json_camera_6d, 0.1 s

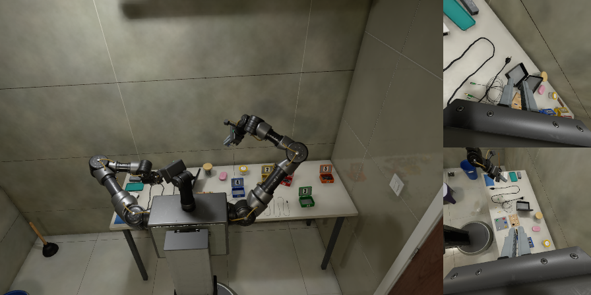R 26 -28 1560, -52 46 72, 4 -83 56, 5. L -387 192 1818, 15 8 99, 76 -65 -6, 16. Base. Camera 2318, -4 -79 -61
{"right": {"position": [0.026, -0.028, 1.560], "rotation": [-0.855, -0.321, -0.408, 0.044, -0.828, 0.559], "gripper": 0.005}, "left": {"position": [-0.387, 0.192, 1.818], "rotation": [-0.631, -0.759, 0.159, 0.760, -0.646, -0.065], "gripper": 0.016}, "base": [0.000, 0.000, 0.000]}

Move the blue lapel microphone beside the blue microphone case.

{"right": {"position": [0.005, 0.010, 1.555], "rotation": [-0.867, -0.252, -0.430, -0.027, -0.838, 0.546], "gripper": 0.000}, "left": {"position": [-0.387, 0.192, 1.818], "rotation": [-0.632, -0.759, 0.158, 0.760, -0.646, -0.065], "gripper": 0.016}, "base": [0.000, 0.000, 0.000]}
